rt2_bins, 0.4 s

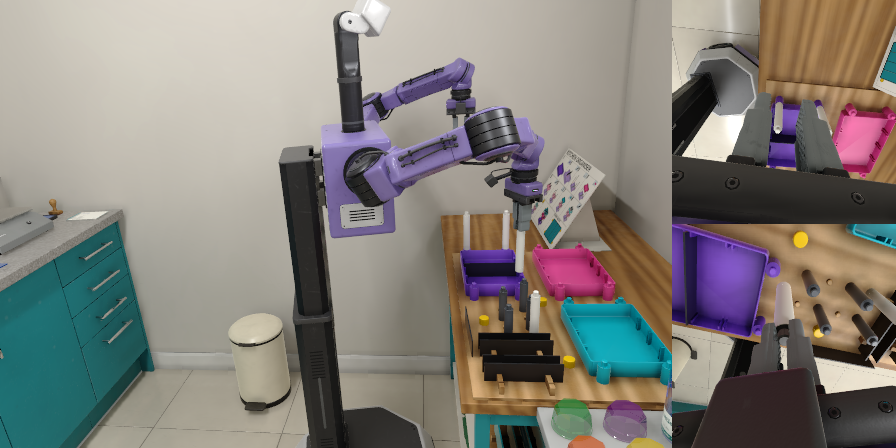R 466 -126 1058, -1 -1 -100, 26 -97 0, 11. L 440 360 1219, 0 0 -100, 96 -28 0, 25. Base. Camera -27 -1362 1550, 0 94 -33, 100 -4 -9

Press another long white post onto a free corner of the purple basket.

0 130 131 113 128 128 128 254 128 128 128 128 128 128 188 128 128 128
